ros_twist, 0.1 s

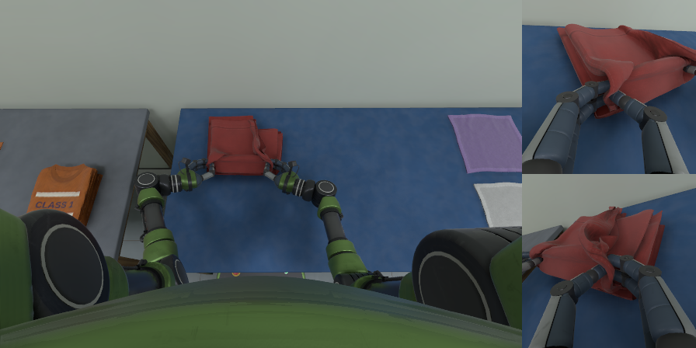R 507 -35 844, 77 51 -39, 40 -86 -32, 0, tips 0 -9 144, 12 6 147, -12 6 145. L 505 196 844, 73 -48 -49, -47 -87 16, 0, tips 0 8 143, 12 -5 146, -12 -7 147. Base. Head 0 66. Camera 92 0 1693, 40 0 -91, 0 -100 0

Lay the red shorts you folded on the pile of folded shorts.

right_twist: {linear: {x: -0.012, y: -0.002, z: -0.006}, angular: {x: -0.17, y: -0.32, z: -0.04}}
right_gripper: {position: 0.000}
right_thumb: {thumb_x: 0.000, thumb_y: 0.000, thumb_z: 0.000}
right_index: {index_x: 0.000, index_y: 0.000, index_z: 0.000}
right_middle: {middle_x: 0.000, middle_y: 0.000, middle_z: 0.000}
left_twist: {linear: {x: -0.018, y: 0.008, z: 0.001}, angular: {x: 0.00, y: -0.25, z: 0.10}}
left_gripper: {position: 0.000}
left_thumb: {thumb_x: 0.000, thumb_y: 0.000, thumb_z: 0.000}
left_index: {index_x: 0.000, index_y: 0.000, index_z: 0.000}
left_middle: {middle_x: 0.000, middle_y: 0.000, middle_z: 0.000}
cmd_vel: {linear: {x: 0.000, y: 0.000}, angular: {z: 0.00}}
head: {pan: 0.00, tilt: 0.00}
